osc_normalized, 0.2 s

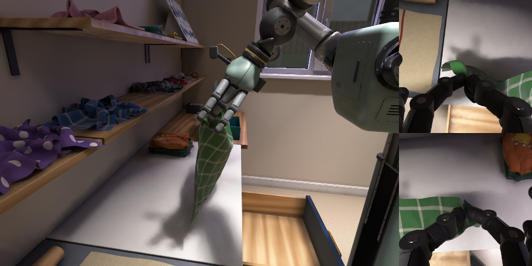R 513 -100 1102, 64 1 -76, 2 -100 0, 0, tips 0 -9 145, 23 78 145, 0 8 147, -23 78 145. L 509 236 1130, 55 2 -83, 5 -100 0, 0, tips 0 10 145, 23 -78 145, 0 -6 148, -23 -77 145. Base. Camera 445 797 1268, 16 -93 -32, -98 -18 2

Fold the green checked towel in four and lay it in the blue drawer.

[-0.015, -0.048, 0.123, 0.001, -0.037, 0.001, 0.99, 0.000, 0.000, 0.000, 0.000, 0.000, 0.000, 0.000, 0.000, 0.000, 0.000, 0.000, 0.000, 0.001, -0.013, 0.022, 0.001, 0.014, -0.042, 1.00, 0.000, 0.000, 0.000, 0.000, 0.000, 0.000, 0.000, 0.000, 0.000, 0.000, 0.000, 0.000, 0.000, 0.000, 0.000]
